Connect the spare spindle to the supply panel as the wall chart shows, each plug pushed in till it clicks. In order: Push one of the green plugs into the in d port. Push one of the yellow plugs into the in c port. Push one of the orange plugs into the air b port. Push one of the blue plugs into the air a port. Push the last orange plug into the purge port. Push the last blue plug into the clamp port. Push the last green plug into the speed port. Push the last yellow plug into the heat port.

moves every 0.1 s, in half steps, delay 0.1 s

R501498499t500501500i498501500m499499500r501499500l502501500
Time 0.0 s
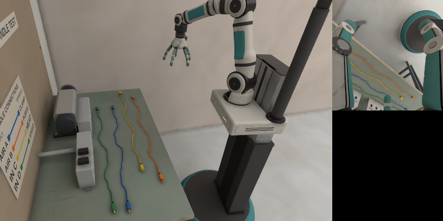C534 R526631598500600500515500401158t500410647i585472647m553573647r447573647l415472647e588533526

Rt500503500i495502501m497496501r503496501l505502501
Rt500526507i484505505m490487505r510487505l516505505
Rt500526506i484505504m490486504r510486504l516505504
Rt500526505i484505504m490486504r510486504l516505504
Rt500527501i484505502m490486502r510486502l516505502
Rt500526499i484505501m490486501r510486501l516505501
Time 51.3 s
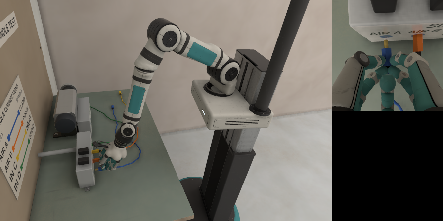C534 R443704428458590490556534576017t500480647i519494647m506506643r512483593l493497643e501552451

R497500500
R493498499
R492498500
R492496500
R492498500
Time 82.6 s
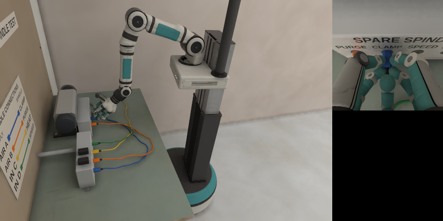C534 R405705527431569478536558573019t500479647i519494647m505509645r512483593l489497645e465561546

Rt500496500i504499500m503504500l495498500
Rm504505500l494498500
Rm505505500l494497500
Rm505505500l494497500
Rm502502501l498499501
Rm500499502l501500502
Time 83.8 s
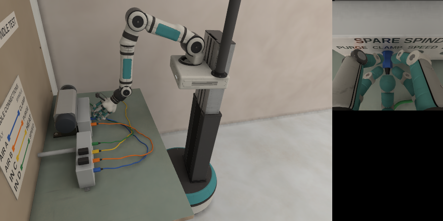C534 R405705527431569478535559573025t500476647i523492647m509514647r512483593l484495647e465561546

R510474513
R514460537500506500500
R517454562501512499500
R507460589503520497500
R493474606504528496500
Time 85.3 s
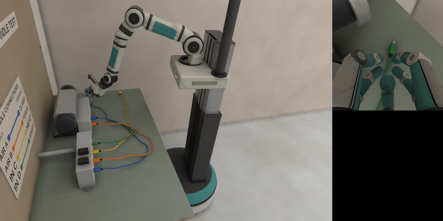C534 R378702584436572527576554536025t500475647i523493647m509514647r512483593l484495647e460564569

R469534517496510501500
R486524509499504501500
R496512501
hold
hold
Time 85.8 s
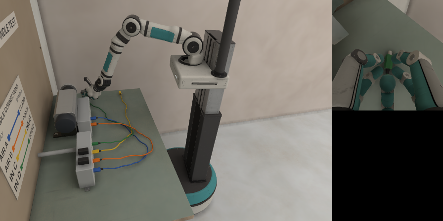C534 R370710589438572531579556527025t500475647i523493647m509514647r512483593l484495647e457575570

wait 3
R503500500
hold
R503498500
hold
hold
R501506501
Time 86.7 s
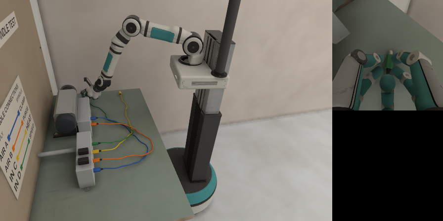C534 R370711589438572531578556527025t500475647i523493647m509514647r512483593l484495647e457575570

R503516503
R504526501499500501500
R501528501
R501522501
R503512503
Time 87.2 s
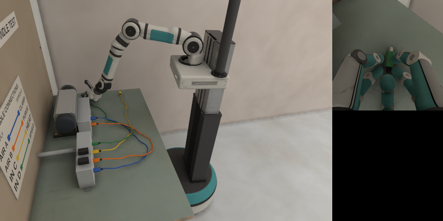C534 R371716589438572530578556527025t500475647i523493647m509514647r512483593l484495647e456579570

R501504501
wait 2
R503498500
Rt500504500i496501500m496494500l507502500
Rm493489494l512504494
Rm492488493l513504493
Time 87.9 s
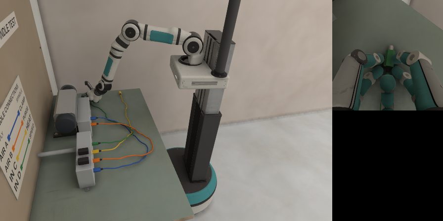C534 R371718589438572530578556527024t500476647i523493647m509513647r512483593l485495647e456581570

Rm492488492l513504492
Rm490490491l513506491
Rl512507491
hold
hold
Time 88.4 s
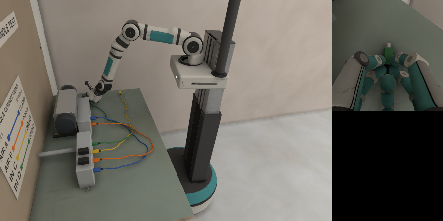C534 R371718589438572530578556527018t500479647i519494647m507506645r512483593l492495645e456581570

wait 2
R504486501
R507470499501498501500
R523446491503494500500
R542432480503488497500
R569434464506480494500
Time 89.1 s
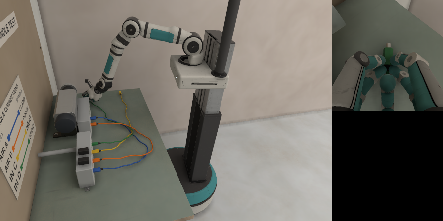C534 R373712588437572530577556529018t500479647i519494647m507506645r512483593l492495645e457575570

R590446452507470493500
R600462439507464493500
R602476432504460493500
R596490423501456493500
R589498416499454496500
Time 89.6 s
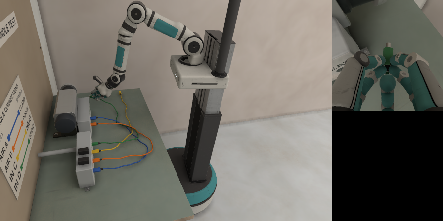C534 R392700576435573518571551549018t500479647i519494647m507506645r512483593l492495644e464555566

R573508409493452499500
R555516405489452500500
R524524416489460503500
R494526435490472504500
R480522460493484504500
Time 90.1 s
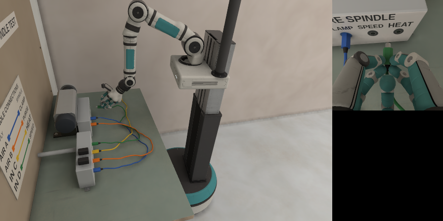C534 R411702550434574486544553573018t500479647i519494647m507506645r512483593l492495644e465554561

R482514482
R491506494499498501500
R497500500
hold
hold
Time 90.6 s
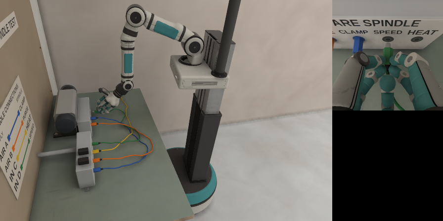C534 R407705544434572479537556574018t500479647i519494647m507506645r512483593l492495644e463559559

hold
R499498501500500497500
R494498500501498493500
R493498499503498489500
R493498499503498489500
R493498499
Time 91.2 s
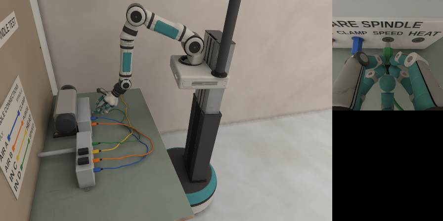C534 R406706543439576479540552575018t500479647i519494647m507506645r512483593l492495644e463558560

R493498499501500499500
R492498497
R490496499
R490496499
R490496499
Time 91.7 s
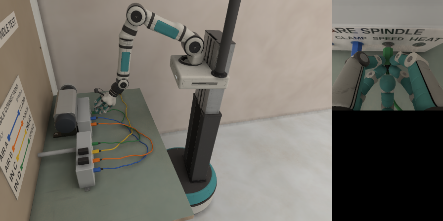C534 R404706543440577480540551576018t500479647i519494647m507506645r512483593l492495644e463558559

R486494497497500506500
R480492494496502510500
R477492494496502510500
R475490492496502513500
R472490492496502513500
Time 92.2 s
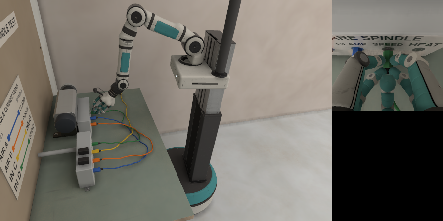C534 R401705542437575479539554575019t500479647i519494647m504511646r512483593l488500645e463559559

R467488490496502513500
R467488490
R463490489497500508500
R465492490
hold
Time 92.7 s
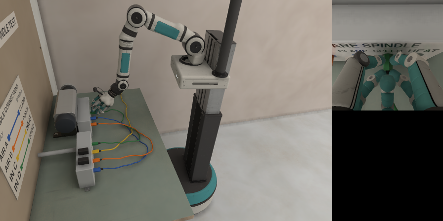C534 R399703541433571478537557573022t500479647i519494647m501516646r512483593l485504645e463560558

R479500496
R492506500
R503510503
R510508504
R506504503
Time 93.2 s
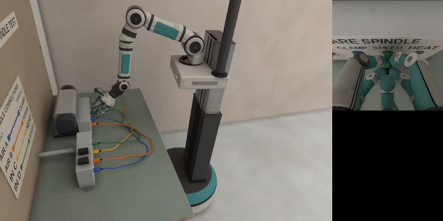C534 R400704542432570478536558573020t500479647i519494647m504511645r512483593l488499645e462561559

hold
R501498501m490490492l512507492
hold
Rt500496500i504499500m502503500l496499500
Rm504506501l494498501
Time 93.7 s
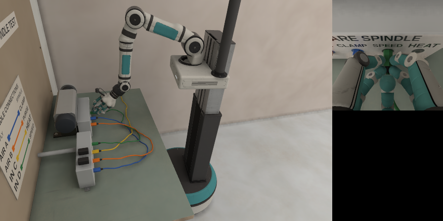C534 R401705542431569478535559573019t500479647i519494647m506508645r512483593l490497645e462561559

Rm504506500l494498500
Rm504506500l494498500
Rm502502501l496499501
Rm500500501l499500502
Rm499499501
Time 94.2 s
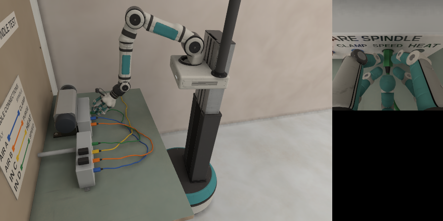C534 R401705542431569478535559573027t500475647i523492647m511515646r512483593l483494645e462561559

Rl502501501
hold
hold
R504488504
R510476513500502500500
R519462532500512500500
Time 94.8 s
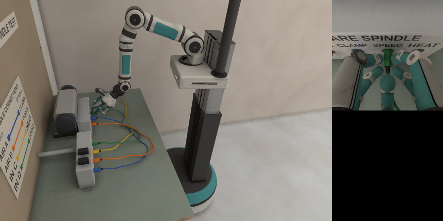C534 R401705542431569478535559573026t500475647i523492647m510514646r512483593l485495647e462561559

R527454555500524497500
R531458579501538496500
R533472597501548496500
R532486607501552496500
R530494612501556496500
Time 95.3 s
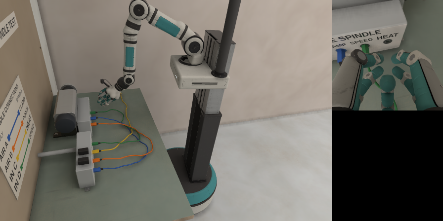C534 R408695558430571496554557562025t500475647i523492647m510513646r512483593l485495647e467550563

R530500612504558496500
R527504612503558497500
R525510609503558497500
R525514609503558500500
R524518606503560500500
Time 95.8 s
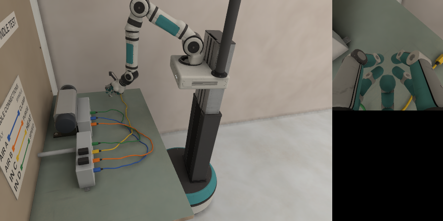C534 R415696588439573531579555527025t500475647i523493647m510513646r512483593l485495647e467549570

R524522603501560501500
R522528600500558503500
R520534593500554503500
R516538578501544501500
R513540558501532501500
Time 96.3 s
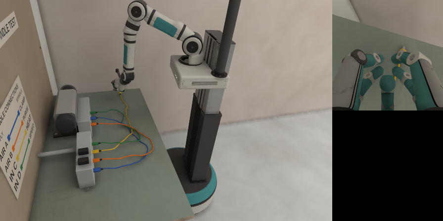C534 R421702616461572557582556485025t500475647i523493647m510513646r512483593l485495647e463557578

R509534534501518501500
R504524516500508500500
R501512504
hold
hold
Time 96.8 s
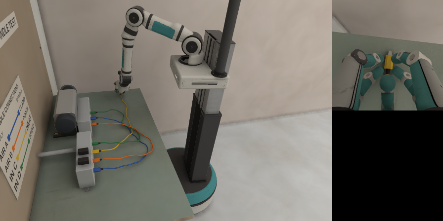C534 R423710624470572563578556472025t500475647i523493647m510513646r512483593l485495647e461565582

hold
R503508500
R503518500500498500500
R503526500501496501500
R503528500
R503524500
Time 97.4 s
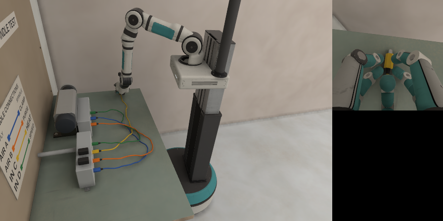C534 R423713624470572562578556473025t500475647i523493647m510513646r512483593l485495647e459568583

R501514499
R503506500
hold
hold
hold
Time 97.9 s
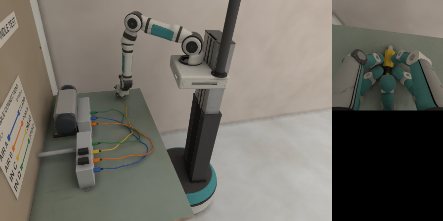C534 R424718624469572563578557474025t500475647i523493647m510513646r512483593l485495647e458572583

Rt500504500i496501500m493491495l512504494
hold
Rm493491495l511504494
Rm493491495l511504494
Rm492491494l511504493
hold
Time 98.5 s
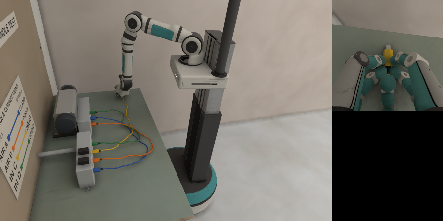C534 R424718624469572563578557474019t500479647i520494647m508508645r512483593l492497644e458572583

Rl509505494
Rm491493493
hold
hold
R500486500
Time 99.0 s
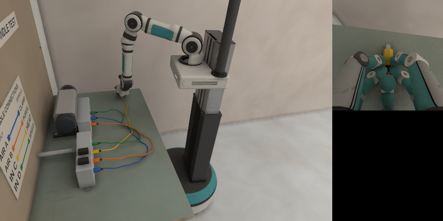C534 R424718624469572563578557474019t500479647i519494647m508507645r512483593l493496643e458572583

R501472496500498500500
R500450483500490500500
R498434467500478500500
R494434446499462499500
R493448431499450496500
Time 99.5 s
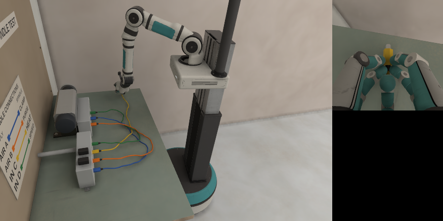C534 R423708620464572560580557480019t500479647i519494647m508507645r512483593l493496643e461563581

R491464424497446494500
R491476421497444494500
R490484419496442496500
R487490419496442496500
R484496417494444497500
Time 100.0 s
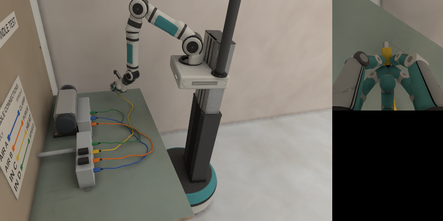C534 R420699600444575536583553520017t500479647i519494647m506506644r512483593l494497643e466551577

R480500415496444499500
R478504414496442501500
R476508414496442501500
R470512417497444503500
R461516420497446506500
